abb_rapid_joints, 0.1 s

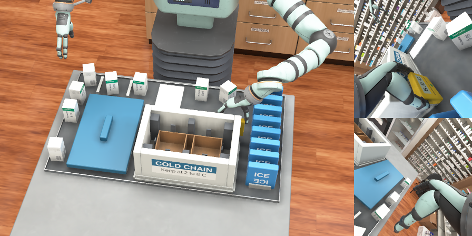R joints 6 101 19 123 111 -84 64, 412 -371 258, 0 0 -100, 100 0 0, 81, tips 13 -10 103, 18 89 104, 3 90 105. L joints 54 61 -43 97 119 -76 -32, 505 193 93, 18 0 -98, -4 100 0, 74, tips 13 3 104, 18 -83 105, 3 -84 106. Torso joints 276. Base. Camera 1768 199 1579, -64 -10 -76, -15 99 0
T_ROB_R: MoveAbsJ [5.6,100.8,19.0,122.7,110.7,-83.7,64.0], vmax, fine, tool0;
T_ROB_R: g_MoveTo 80.6;
T_ROB_R: Set_thumb [12.6,-10.3,103.3];
T_ROB_R: Set_index [17.8,89.0,104.3];
T_ROB_R: Set_middle [3.4,89.6,105.3];
T_ROB_L: MoveAbsJ [53.8,60.6,-42.7,97.2,118.9,-76.2,-31.8], vmax, fine, tool0;
T_ROB_L: g_MoveTo 73.8;
T_ROB_L: Set_thumb [12.5,2.9,104.5];
T_ROB_L: Set_index [17.7,-83.2,104.9];
T_ROB_L: Set_middle [3.1,-83.8,105.6];
Set_torso [276.1];
Set_base [0.0,0.0,0.0];

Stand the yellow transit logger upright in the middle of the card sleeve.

T_ROB_R: MoveAbsJ [5.5,100.6,19.1,122.7,110.7,-83.9,64.0], vmax, fine, tool0;
T_ROB_L: MoveAbsJ [58.8,62.9,-42.2,98.1,124.2,-80.3,-28.2], vmax, fine, tool0;
T_ROB_L: g_MoveTo 58.9;
T_ROB_L: Set_thumb [13.5,-13.7,105.9];
T_ROB_L: Set_index [17.1,-70.9,106.6];
T_ROB_L: Set_middle [3.2,-79.3,106.0];
Set_base [0.1,-0.2,0.0];
